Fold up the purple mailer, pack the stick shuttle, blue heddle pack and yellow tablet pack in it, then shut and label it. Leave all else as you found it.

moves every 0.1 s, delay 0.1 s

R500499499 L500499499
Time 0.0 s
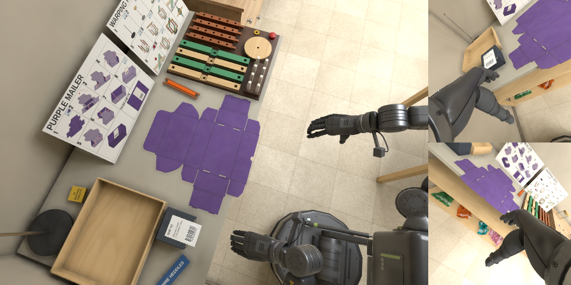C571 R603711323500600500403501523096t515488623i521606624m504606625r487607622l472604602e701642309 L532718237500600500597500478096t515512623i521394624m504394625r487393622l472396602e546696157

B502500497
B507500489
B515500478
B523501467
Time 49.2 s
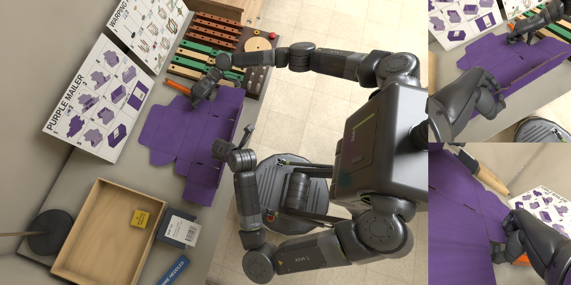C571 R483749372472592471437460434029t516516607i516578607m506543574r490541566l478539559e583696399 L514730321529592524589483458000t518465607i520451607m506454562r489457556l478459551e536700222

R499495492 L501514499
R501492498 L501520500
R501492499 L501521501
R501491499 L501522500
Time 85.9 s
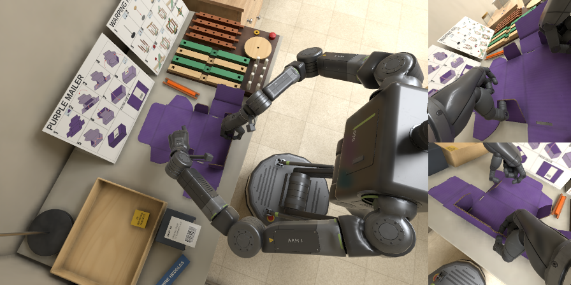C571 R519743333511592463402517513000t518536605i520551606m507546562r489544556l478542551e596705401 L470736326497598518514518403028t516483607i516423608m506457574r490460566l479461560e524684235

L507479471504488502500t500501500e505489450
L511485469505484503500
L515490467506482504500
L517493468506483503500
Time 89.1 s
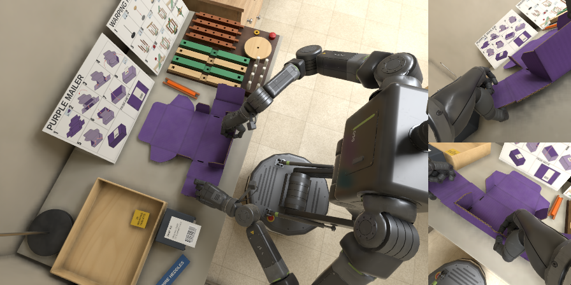C571 R519741333511592464402517514000t518536606i519551607m507546563r489544556l478542551e595704402 L489739282456587524576550458029t516484607i516423608m506457574r490460566l479461560e563701189

R501516501 L504462511500508500500e482476493
L508468524500513500500
L511473535500512499500
R501508501500500499500 L513476540500508499500
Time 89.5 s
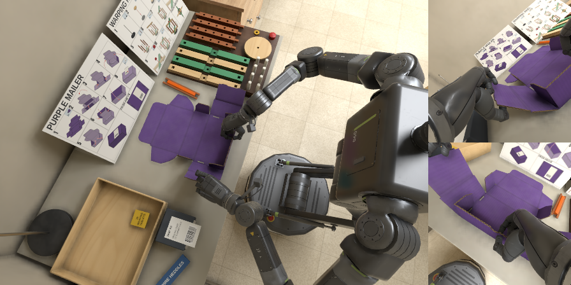C571 R519743333511593464402517513000t518536606i519551607m507546562r489544556l478542551e596705401 L493724290460587530569550447029t516484607i516423608m506457574r490460566l479461560e555694189

L513482542500506500500
L513489541500505500500
L512495539e486515531
L510496534e488514529
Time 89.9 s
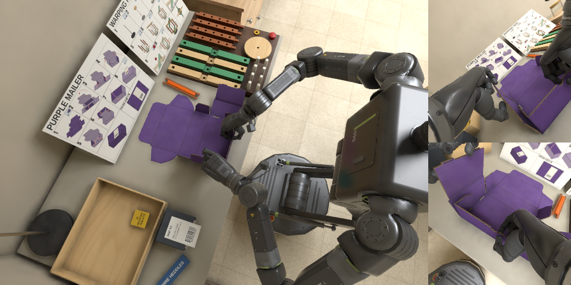C571 R519743333511593464402517513000t518536606i519550607m507546562r489544556l478542551e596705401 L499719308463587533565550443029t516484607i516423608m506457574r490460566l479461560e548700201

L505480515
Rt502521487i504484487 L499465498499501500500t500497499i500503500
L487474495496507501500t501495499i500505500
R502507501 L477493500493513502500t501495500i500505500
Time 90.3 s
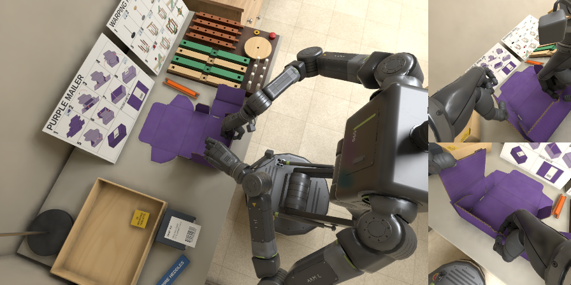C571 R519743333511593464402517513000t519536606i519550607m507546562r489544556l478542551e595705401 L498709311463587532562549439025t516481606i516426608m506457574r490460566l479461560e542695204

L472502503492516502500t501496500i501504500
L472503504492516503500i500502500
L472503504492516503500t500499500i500501500
L473504503491516503500i501504499m500500499r500500499l500500499
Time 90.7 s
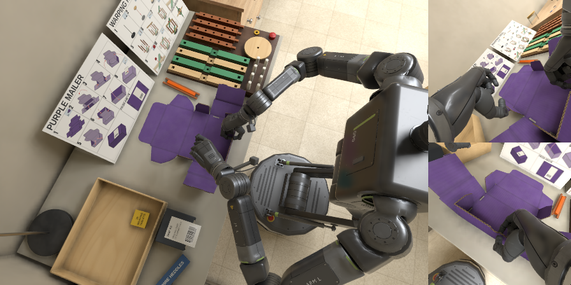C571 R519743333511593464402517513000t519536605i519550606m507546562r489544556l478542551e596705401 L487711312467590530543542420019t517477606i517429607m506457574r490460566l479461560e535684204

L473506503491516503500i500500501m501500500r499500500l501500500
L475509504491516502500i500499500m500500501
L476512503492516502500t500499500m500500501r500500501
L479515503492516503500e488487518
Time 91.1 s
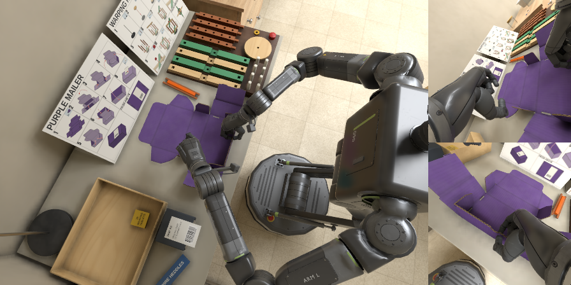C571 R519743333511593464402517513000t519536605i519550606m507546562r489544556l478542551e596705401 L475715313470592525522532408019t517477606i517430607m506457575r490460566l479461560e528673209

L482519503491516503500
L485521503491516503500
L487523502492516503500
L487523502492517503500
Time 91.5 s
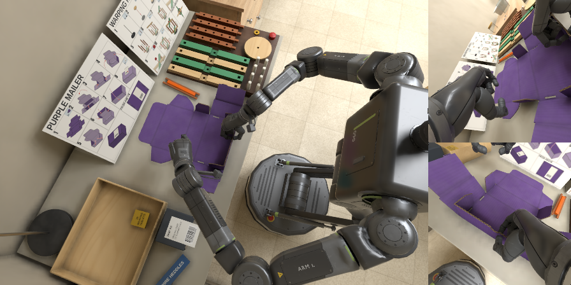C571 R519743333511593464402517513000t519536605i519550606m507546562r489544556l478542551e596705401 L468724314472594520498520402018t517476606i517429607m506457575r490460566l479461560e524674219

L487523503491517503500
L489521503491515503500
L493513502495509502500
L498504500498503501500
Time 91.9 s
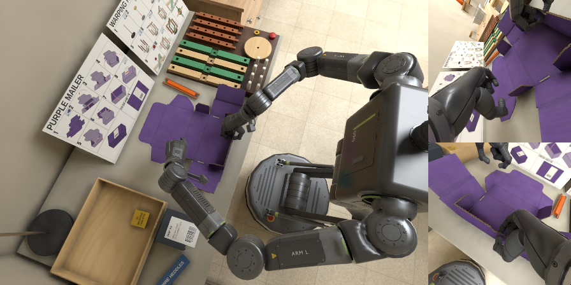C571 R519743333511593464402517513000t519536605i520550606m507546562r489544556l478542551e596705401 L464733315473595516477509403018t517476606i517429607m506457575r490460566l479461560e522678231

hold
R502507501
hold
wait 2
L501499500
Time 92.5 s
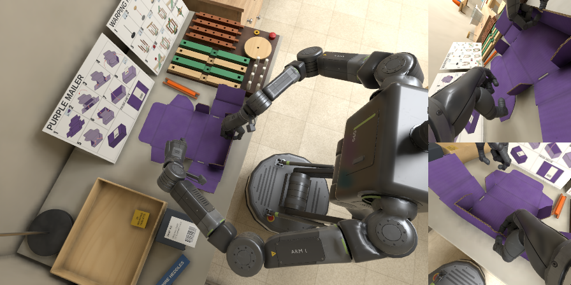C571 R519743333511593464402517513000t519536605i520550606m507546562r489544556l478542551e596705401 L464733314472595515477509403018t517476606i517429607m506457575r490460566l479461560e522678231

hold
hold
hold
L499513499
L499527498t501497500i500502500
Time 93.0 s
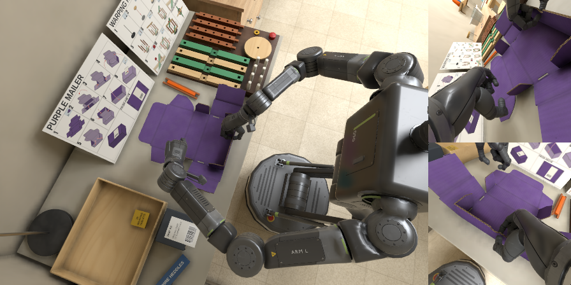C571 R519743333511593464402517513000t519536605i520550606m507546562r489544556l478542551e596705401 L464733314472595515477509403018t517476606i517429607m506457575r490460566l479461560e523679231

L500530501t501495500i500505500
L501522505e502509508
L502512505i500505500e501504505
L501504501i500503500e500501501
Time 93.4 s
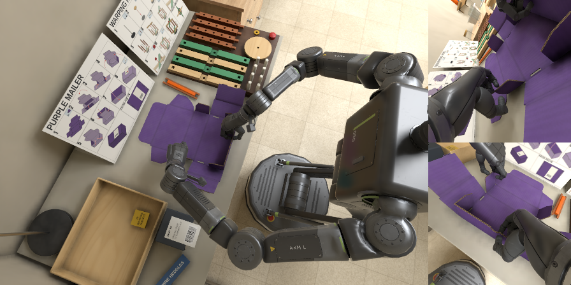C571 R519743333511593464402517513000t519536605i520550606m507546562r489544556l478542551e596705401 L464745315472595515477509403012t518472606i517434607m506457575r490460566l479461560e524683235

Lt500499500
Lt500501499i501502499
Lt500493497i501509496m500500498r500500498l500500498
Lt500497500i500504500m500500499r500501500l499500500
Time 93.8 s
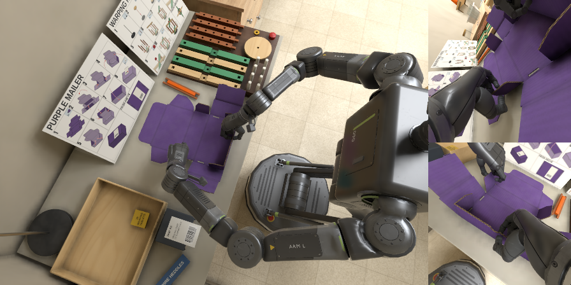C571 R519743333511592464402517513000t519536605i520550606m507546562r489544556l478542551e596705401 L464745315472595515477509403009t517471606i518437607m506457575r490460566l479461560e524683234

Ri504485489 Lt500497501i500503502r500500501l500500501
Lt500499502i500502503m500500501r500500501l500500501
Lt500498501i500504501
Lt500497500i501505500
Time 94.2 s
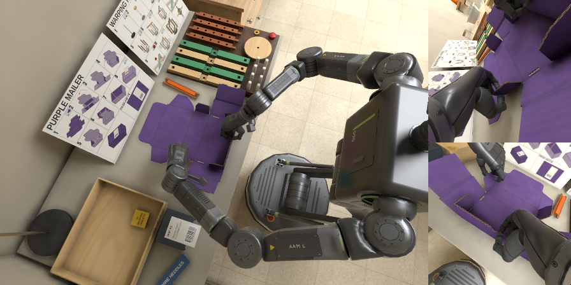C571 R519743333511592464402517513000t519536605i520550606m507546562r489544556l478542551e596705401 L464745315472595515477509403002t518466607i518442608m506457574r490460566l479461560e524683234

Lt500496500i501506500
Li501505499
Lt500498498i500504497
L500499500500500501500t501490493i502510492m500500497r500500497l500500498
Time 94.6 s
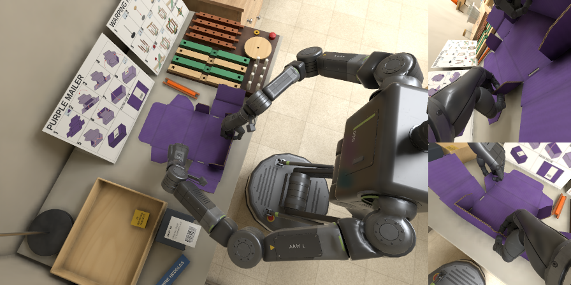C571 R519743333511592464402517513000t519536605i520550606m507546562r489544556l478542551e596705401 L464745315472595515477509403000t517464607i519447608m506457574r490460566l479461560e524683234

L504496499501500503500t503483488i504516487l501500497
L509492498501500506500t503481488i504517487m500500497r500500497
L513491496501500508500t503480488i504518487m500500497r500500497l501499497
L516491496501501509500m500500497r500500497
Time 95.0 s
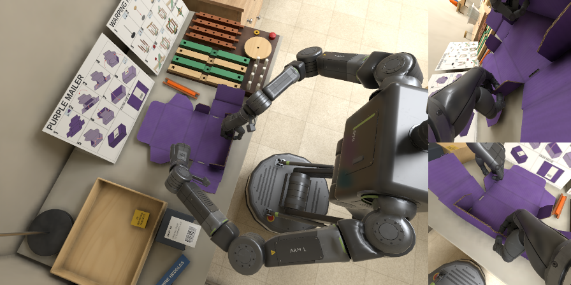C571 R519743333511592464402517512000t519536605i520550606m507546562r489544556l478542551e596705401 L466742315464592516476508403000t518462606i519448608m506456571r490460563l479461556e525682228

L518493495501501510500i504519486m500500497r500500497l500500498
L520496495501501511500t503481487i505519485m500500497r500500497l500500498
L522499495501501511500
L524502496501501511500t503481486i505519483m500500497r500499497l500499498
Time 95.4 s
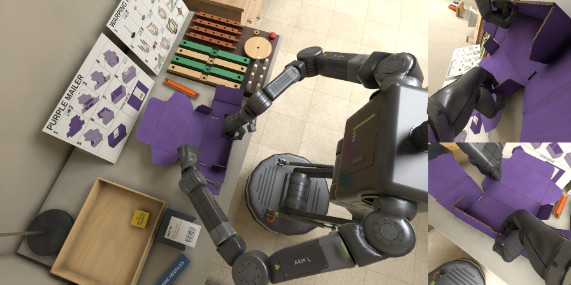C571 R520743333512592464402517511000t519535606i520549606m507546562r489544556l478542551e596705401 L472739313449584518474505404000t517462606i519448609m507456567r490460559l479460554e527681217

L525506496501501510500
L526511495501502510500m500500497l500499498
L525516495501502510500t506481487r499499499
L523519495500502510500
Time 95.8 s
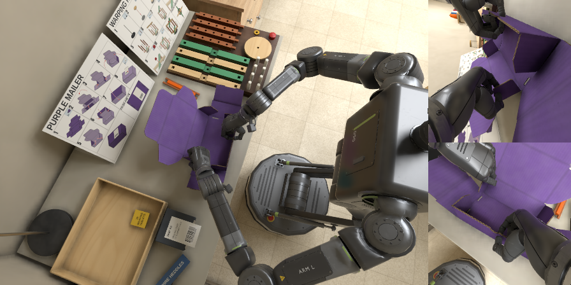C571 R520743333512593464402517511000t519535606i520549606m507546562r489544556l478542551e595705401 L480738311435573522472504404000t514462605i519448609m507456564r490459557l478459551e532684209

L519522495500501510500t506481488i505519484m500499499r500498499l500499499
L515524496500501509500
L509521497499501505500
hold
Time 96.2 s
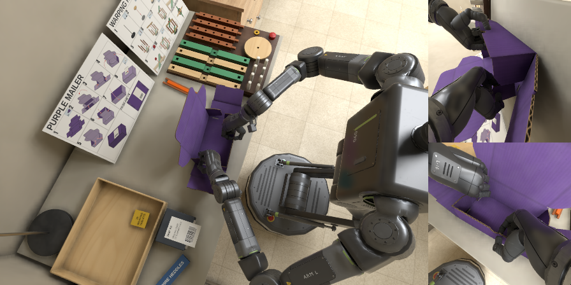C571 R520743333512593464402517512000t519535606i520549606m507546562r489544556l478542551e596705401 L486742310426563524470502405000t516462604i519448608m507455563r490457556l478458551e539693206

hold
hold
L497513501500499504500
L497513501501497510500
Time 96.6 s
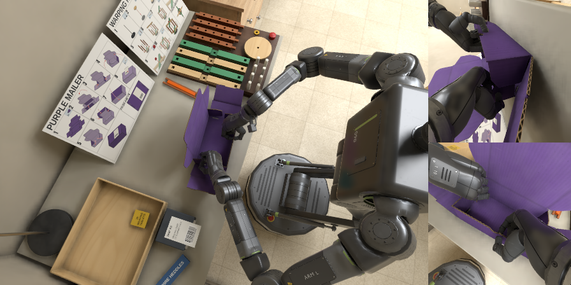C571 R520743333512593464402517512000t519535606i520549606m507546562r489544556l478542551e596705401 L486741310424561524471502404000t516462604i519448608m507455563r490457556l478458551e541695206

L498513500502497512500
Ri504485488 L498510500502497513500
L498509499502497513500
R501506502t501517491i503488491 L497508499502497512500
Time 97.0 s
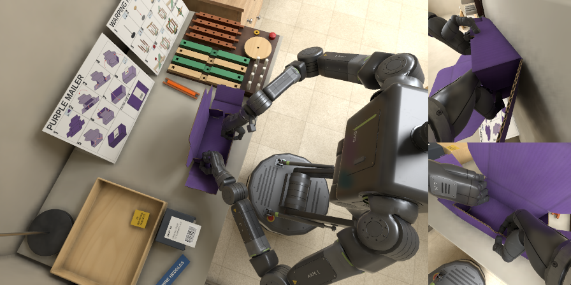C571 R519743333511593464402517512000t519535605i520550606m507546562r489544556l478542551e596705401 L486742310413544524474501403000t516463605i519448608m507455562r490457556l478458551e552708207

R500503502t500506497i501496497 L497508499501498508500
R500500502t500499500i500501500
Rt500498500
R500496502t500498500i500502500
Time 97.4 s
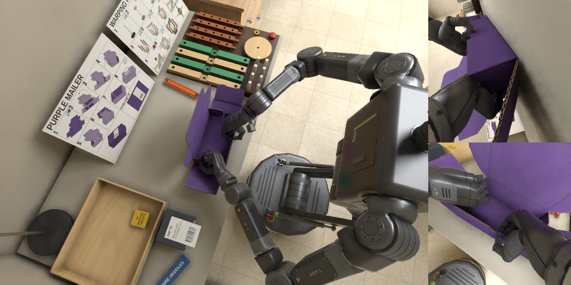C571 R520743333512592464402518512000t519534606i520550606m507546563r489544556l478542551e595705401 L486741310411540523476501403000t516462605i519449608m507455562r490457556l478458551e555710207

R500477503t500498500i500503500
R500458506500500501500t500495501i499507501m500499501r500499501l500499501 L498510498
R501461515505496505500t499492500i498513501m500499505r500498503l500499504
R501474525509491508500t498495500m500499506r501496505l500499503e506479521
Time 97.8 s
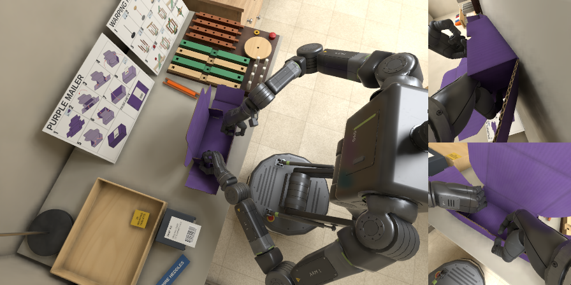C571 R520730336510594467402514511008t519528606i519558607m507545564r490543558l478541552e594700405 L486741310411540523476501403000t516462605i519449608m507455562r490457556l478458551e555710207

R501481530511489510500t499499500m500500506r500499504l501499506e511479524
R501483531511489510500t499502500i499503500m500500506r500500504l501499504
R501483530511489511500t500502500m500499505r500500504l501499504
R500482530512489511500r500500502l500500502
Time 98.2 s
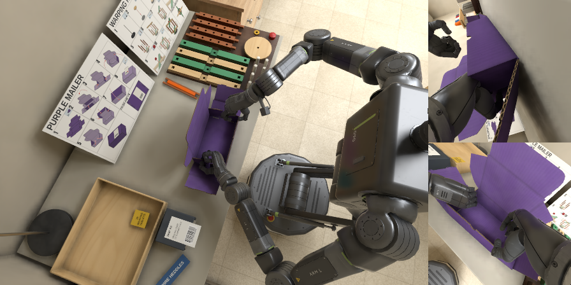C571 R521722350498599484400498496012t517528606i517566607m507544572r490541563l479539558e600692414 L486741310411540523476501403000t516462605i519449608m507455562r490457556l478458551e555710207

R501483530512489510500r500500502
R501484528510490509500r500500502l500500501
R500490517506494506500m500500501
R499496506
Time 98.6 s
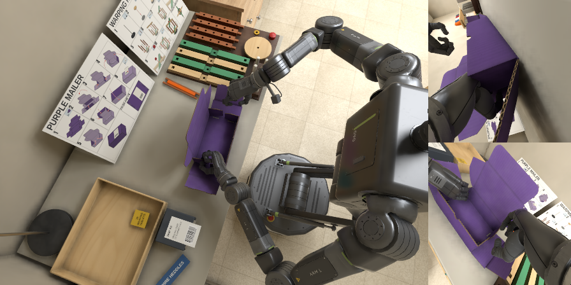C571 R521716362486599497403486481011t518528606i517566607m507543574r490541566l478539560e607685421 L486741310411540523476501403000t517462605i519449608m507455562r490457556l478458551e555710207

hold
hold
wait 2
R497501500
hold
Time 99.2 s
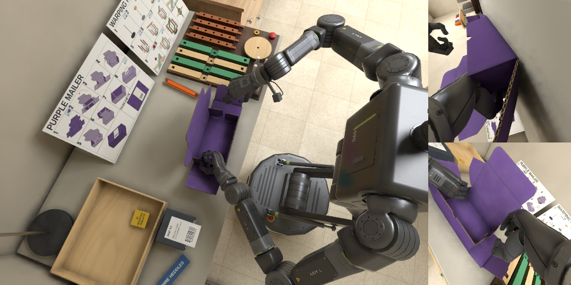C571 R520716362486599497403486481011t518528606i517566607m507543574r490541566l478539560e607685421 L486741310411540523476501403000t517462605i519449608m507455562r490457556l478458551e555710207

R497501499
hold
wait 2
Rt500498504i499503506m499500503r500499501
Rt500489513i499514515m499504520r500496510l500500502
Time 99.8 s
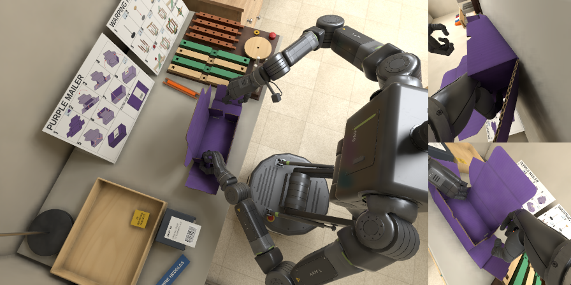C571 R520716362486599497403486481011t518528606i517566608m507543574r490541566l478539560e607686421 L486741310411540523476501403000t517462605i519449608m507455562r490457556l478458551e555710207

Rt501477518i501528517m498525542r499506534l501499522
Rt501468512i503532509m498549544r497538552l498520545
R499500500t498473504i505520502m499557528r498566542l492555542
Ri503508499m500534508r499558518l492560520
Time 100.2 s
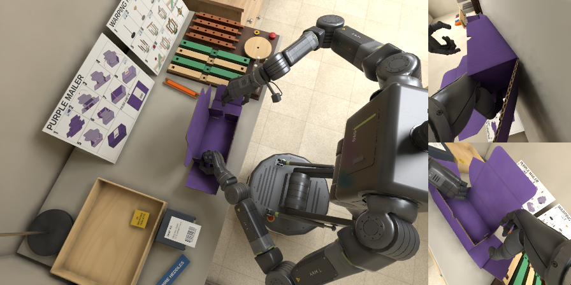C571 R520716362486599497403486481074t518500625i518599625m504578623r489560615l478547598e607686421 L486741310411540523476501403000t517462605i519449608m507455562r490457556l478458551e555710207

Rt497492498i502504499m500518500r500526501l496538499
Rr500510498l501514495
Rl500508496
R499500501500499500500t500506501i500496501m500498500r500500499l500499500
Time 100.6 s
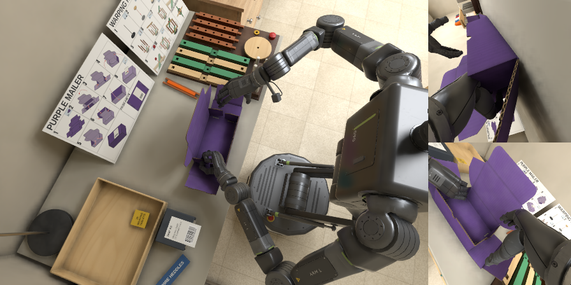C571 R520716362486599497403486481096t515488623i521605624m504606625r488604622l472599605e607686421 L486741310411540523476501403000t517462605i519449608m507455562r490457556l478458551e555710207

R499502508500494501500t500513502i500489501m500492500r500491500l500493503
R500503518501487502500t500517501i500485501m500488500r500488500
R500504525501483502500t500514500i500488500m500488500r500488500l500495503
R500504526500482503500t500511500i500489500m500488500r500488500l500492502
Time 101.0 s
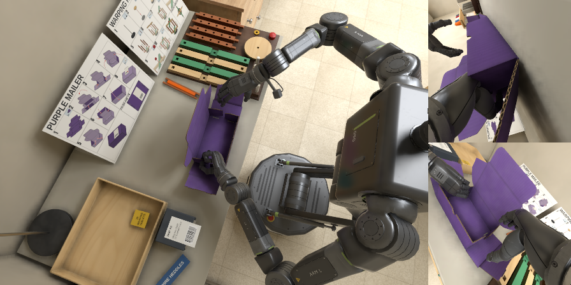C571 R520717367485599496406485468076t515503624i521592626m504596625r488595622l472594607e613682424 L486741310411540523476501403000t517462605i519449608m507455562r490457556l478458551e555710207

R499503525500482503500t500508500i500489500m500488500r500488500l500491502
R498503525501482503500t500509500i500490500m500488500r500489500l500489500
R498503525501482503500t500506500i500495500m500495500r500495500
R498504525500482503500i500497500m500495500r500496500
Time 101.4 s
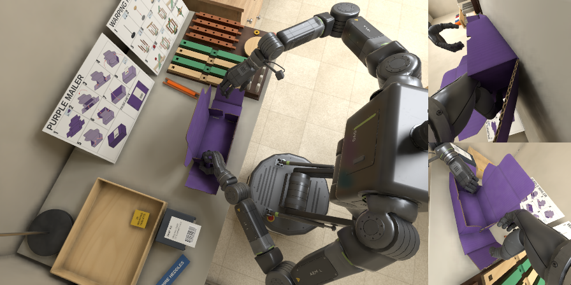C571 R520718377482598492419481445051t515514624i521579626m504581625r488580622l473580611e618677427 L486741310411540523476501403000t517462605i519449608m507455562r490457556l478458551e555710207

R498503525501482503500t500504500i500496500m500498500
R497503523501482503500t500499500i500499500m500499500r500499500l500501500
R497503523501482503500t499500500m500499500
R497504523501482503500t500499500
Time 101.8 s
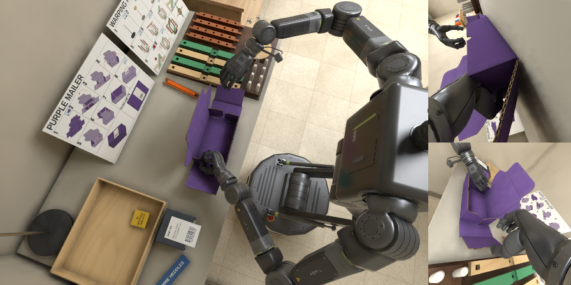C571 R520720388480597488437478425046t515517624i521576626m504579625r488578622l472580609e617678427 L486741310411540523476501403000t517462605i519449608m507455562r490457556l478458551e555710207

R497504522501482503500
R496503522501482503500e482501495
R496503522501482502500
R496503522501482502500
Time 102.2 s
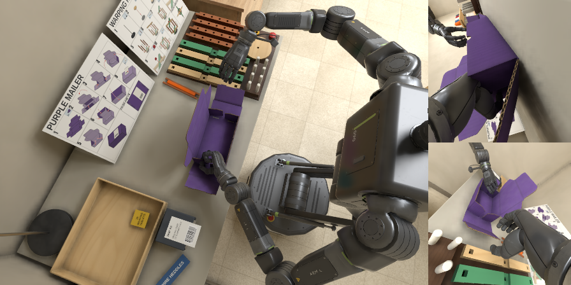C571 R519721398479596483461476411046t515516624i521577626m504578625r488578622l472580609e610680424 L486741310411540523476501403000t517462605i519449608m507455562r490457556l478458551e555710207

R497513513501488502500
R498523503
R499530498
R498530497
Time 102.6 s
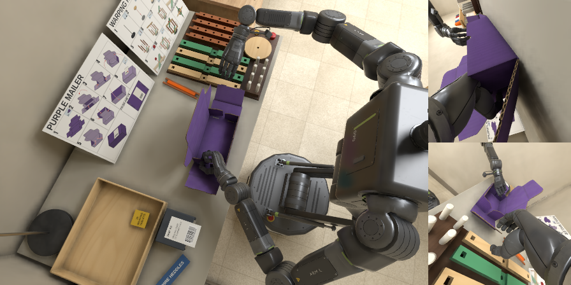C571 R519728402480596480474475407046t515516624i521577626m504578625r488578622l472580609e605683421 L486741310411540523476501403000t517462605i519449608m507455562r490457556l478458551e555710207

R497516492500500501500
R495499486501501503500t500498500i500502500m500501500r500501500l500501500
R497485479m500502500r500502500l500502500
R499478472m500503500r500501500l500501500e508492506
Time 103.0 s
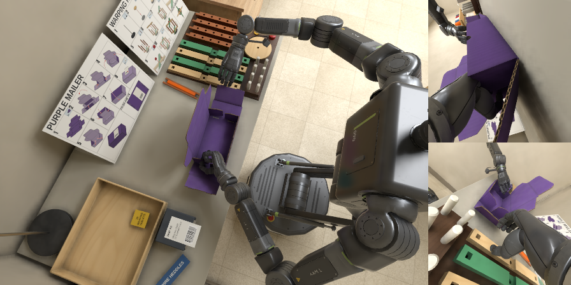C571 R517732398477596481474475407047t515516624i521578626m504577625r488579622l472581609e606685421 L486741310411540523476501403000t517462605i519449608m507455562r490457556l478458551e555710207

R500480466499500502500t500498500i500502500m500504500r500502500l500502500
R500487463498501504500m500504500
R497493463498501505500m500502500
R491494465499501505500m500501500
